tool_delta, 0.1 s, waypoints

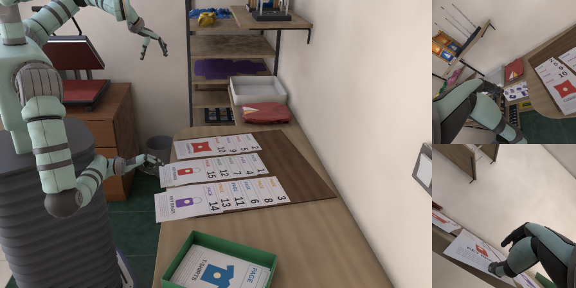R -210 688 1034, 79 59 16, 60 -79 -11, 23, tips 12 15 105, 13 64 106, 5 37 63. L -242 357 1331, 0 100 0, -84 0 -54, 81, tips 13 10 103, 18 -89 104, 3 -90 105. Base. Camera 722, 0 49 87, 100 0 0

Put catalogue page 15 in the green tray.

R499479505501500500501t500500499i500500500m500500499 L500500500500500500500 B499500500
